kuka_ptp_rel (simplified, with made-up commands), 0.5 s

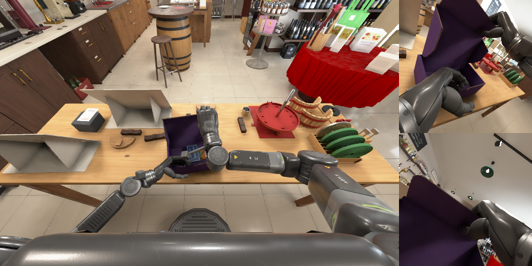R joints 50 28 -86 116 -47 -75 90, 485 0 1062, 86 17 -48, 47 9 88, 0, tips 15 40 125, 20 53 125, 4 53 126, -13 54 122, -28 57 109. L joints -14 37 -24 117 83 -25 15, 304 57 909, -7 -93 -36, -100 8 -2, 45, tips 15 -17 124, 21 -77 125, 4 -77 125, -13 -77 122, -28 -79 110. Torso joints 378. Base. Head 0 52. Camera 64 0 1464, 62 0 -78, 0 -100 0

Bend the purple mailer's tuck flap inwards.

R: PTP_REL {A1 -3.86, A2 -1.90, A3 -3.60, A4 -10.18, A5 -23.04, A6 -2.11, A7 12.80}
L: GRIP(44.3)
